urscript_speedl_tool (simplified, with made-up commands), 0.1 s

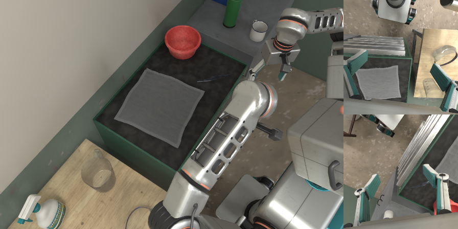R 356 839 613, 0 100 -1, -99 0 -16, 105. L 189 795 330, 0 100 0, -67 0 -74, 144. Camera 1126, 0 88 48, 100 0 0

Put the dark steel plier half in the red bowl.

right: speedl(in_tool([-0.085, 0.040, 0.086, -0.04, -0.01, 0.69]), a=5)
right: rq_move(74)
left: speedl(in_tool([0.000, 0.000, 0.000, 0.00, 0.00, 0.00]), a=5)
left: rq_move(0)
